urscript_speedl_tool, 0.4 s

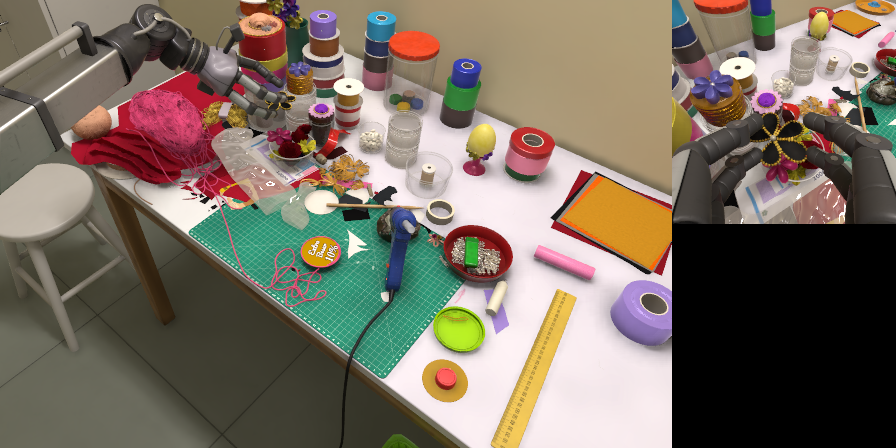R -110 582 863, 80 58 13, 20 -5 -98, 36, tips 18 -26 147, 18 26 147, -18 29 147, -18 -29 147. Camera 729, 1 74 67, 100 -2 0

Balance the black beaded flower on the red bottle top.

speedl(in_tool([0.073, 0.004, -0.054, 0.00, 0.00, 0.00]), a=5)
rq_move(183)
set_thumb([0.000, 0.000, 0.000])
set_index([0.000, 0.000, 0.000])
set_middle([0.000, -0.005, -0.001])
set_ring([0.000, 0.003, 0.000])
